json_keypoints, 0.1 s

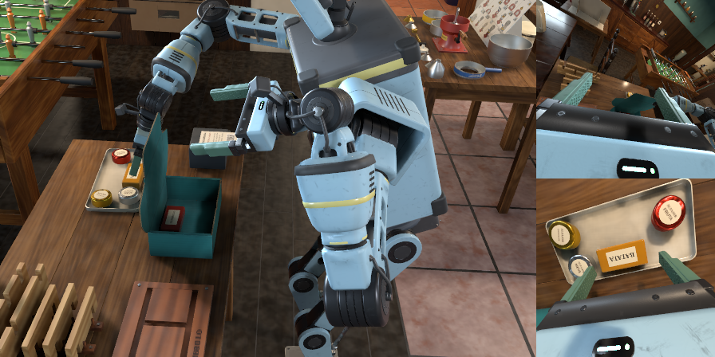R 571 -193 71, 32 -3 -95, -8 -100 0, 110. L 354 354 517, 87 -38 -31, -27 -90 35, 110. Base. Camera 338 1187 1002, -9 -81 -59, -100 7 4
{"right": {"points": [532.9, -189.7, 184.7, 576.0, -128.4, 70.7, 566.1, -257.8, 71.2]}, "left": {"points": [248.9, 398.9, 554.9, 336.3, 295.2, 539.9, 370.8, 412.3, 495.0]}, "base": [0.0, 0.0, 0.000]}

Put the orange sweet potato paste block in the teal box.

{"right": {"points": [542.5, -184.7, 171.7, 585.6, -123.4, 57.7, 575.6, -252.8, 58.2]}, "left": {"points": [248.8, 398.8, 555.0, 336.2, 295.1, 540.0, 370.7, 412.1, 495.1]}}
